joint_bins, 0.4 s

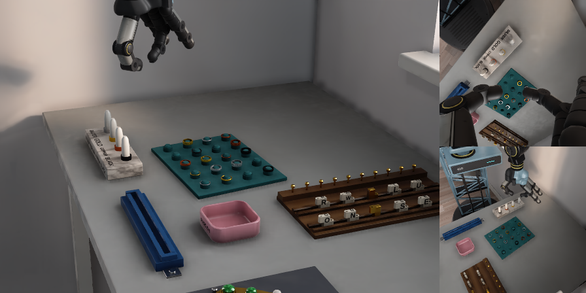R joints 0 18 23 128 -10 35 -21, 525 175 967, 2 3 -100, 63 78 3, 36, tips 0 -31 158, 30 124 157, 0 29 160, -30 124 157. Torso joints 484. Base. Camera 376 -1213 1390, 19 90 -40, 98 -21 0

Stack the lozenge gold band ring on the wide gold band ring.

125 165 115 104 111 117 129 60 128 128 128 128 128 128 128 128 128 128 128 128 128 128 128 128
